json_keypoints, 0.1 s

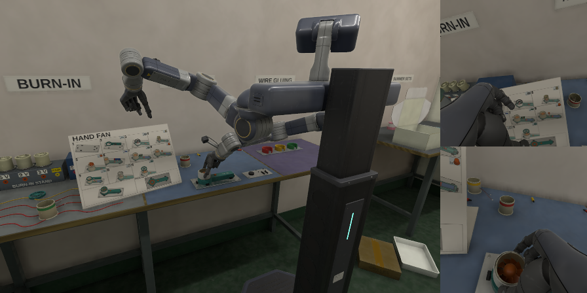R 390 274 59, 10 41 -90, 97 -26 -1, 36, tips 15 12 125, 15 81 126, 6 45 63, -10 42 56, -22 42 51. L 396 523 358, 15 -34 -93, -91 -41 0, 37, tips 15 -11 124, 15 -82 126, 7 -44 74, -10 -40 66, -21 -39 60. Base. Camera -554 615 533, 86 -39 -32, -40 -91 1
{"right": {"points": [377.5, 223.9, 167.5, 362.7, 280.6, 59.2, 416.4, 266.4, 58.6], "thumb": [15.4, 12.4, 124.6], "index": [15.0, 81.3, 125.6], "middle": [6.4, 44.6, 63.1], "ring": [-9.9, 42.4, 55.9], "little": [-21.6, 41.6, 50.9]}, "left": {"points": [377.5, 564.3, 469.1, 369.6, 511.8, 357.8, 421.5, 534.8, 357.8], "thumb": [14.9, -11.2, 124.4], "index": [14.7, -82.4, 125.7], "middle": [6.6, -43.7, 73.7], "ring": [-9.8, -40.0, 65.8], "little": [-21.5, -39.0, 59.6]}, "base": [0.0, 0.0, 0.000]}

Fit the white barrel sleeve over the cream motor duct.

{"right": {"points": [376.9, 224.6, 165.7, 369.4, 279.3, 57.3, 408.2, 269.1, 56.9], "thumb": [15.9, 24.7, 123.5], "index": [15.9, 69.4, 124.7], "ring": [-10.0, 42.6, 55.6], "little": [-21.3, 41.6, 50.9]}, "left": {"points": [377.6, 564.4, 468.9, 369.5, 511.8, 357.6, 421.7, 535.0, 357.6], "thumb": [15.0, -10.9, 124.4], "index": [14.7, -82.6, 125.7], "middle": [6.6, -44.0, 73.5], "ring": [-9.8, -40.0, 65.6], "little": [-21.6, -39.1, 59.2]}, "base": [0.1, 0.1, 0.000]}
